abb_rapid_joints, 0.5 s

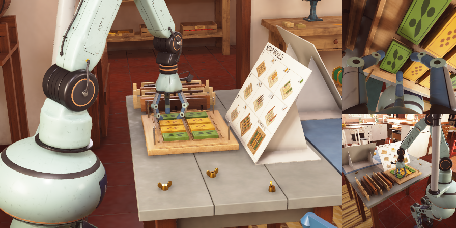R joints -41 11 127 -12 34 139, 259 243 43, -1 1 -100, 1 -100 -1, 60, tips 0 -43 147, 30 19 146, -29 19 146. Torso joints 159. Base. Camera 108 -1503 622, 9 95 -31, 99 -10 -3
MoveAbsJ [-40.6,11.5,126.9,-11.5,33.9,139.3], vmax, fine, tool0;
g_MoveTo 60.1;
Set_thumb [0.0,-43.5,146.8];
Set_index [30.2,19.3,145.7];
Set_middle [-29.3,18.9,145.7];
Set_torso [159.0];
Set_base [0.0,0.0,0.0];

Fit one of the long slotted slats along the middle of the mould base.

MoveAbsJ [-42.7,8.4,122.4,-10.1,41.6,139.4], vmax, fine, tool0;
g_MoveTo 38.3;
Set_thumb [0.0,-30.3,146.8];
Set_index [22.4,12.6,147.0];
Set_middle [-21.4,11.8,146.7];
